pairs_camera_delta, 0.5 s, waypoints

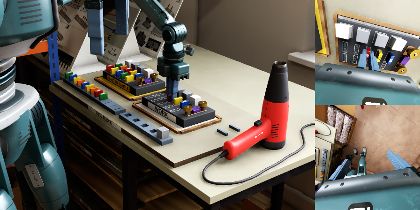R -78 -113 871, -1 92 40, -26 38 -89, 110. L 46 -29 1693, -2 92 40, 58 34 -74, 8. Base. Camera 1491, 1 -92 -40

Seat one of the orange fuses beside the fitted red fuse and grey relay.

R: position x=+0 y=+0 z=+0 | L: position x=+0 y=-11 z=-5 rotation rx=+0.1 ry=+0.1 rz=+0.0 grip=+15 | base forward=+0 left=+0 turn_left=+0.0
